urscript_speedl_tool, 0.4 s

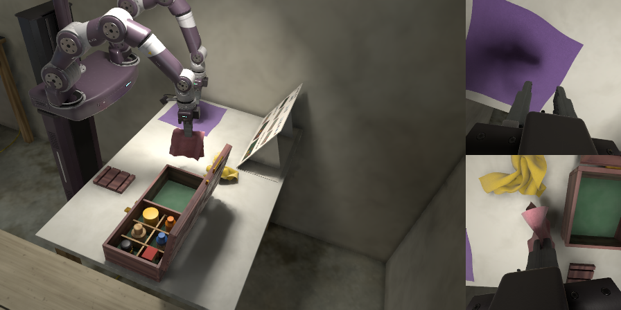R -81 843 1074, 8 100 -2, -10 -1 -100, 3. L -73 912 1428, 1 100 0, -10 0 -99, 36. Base. Camera 1060, 7 66 75, 99 -11 0

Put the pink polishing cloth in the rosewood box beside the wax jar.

speedl(in_tool([0.016, 0.106, 0.002, -0.01, 0.06, 0.28]), a=5) # right
rq_move(251) # right
speedl(in_tool([0.000, 0.000, 0.000, 0.00, 0.00, 0.00]), a=5) # left
rq_move(158) # left
set_base([0.000, 0.000, 0.000])
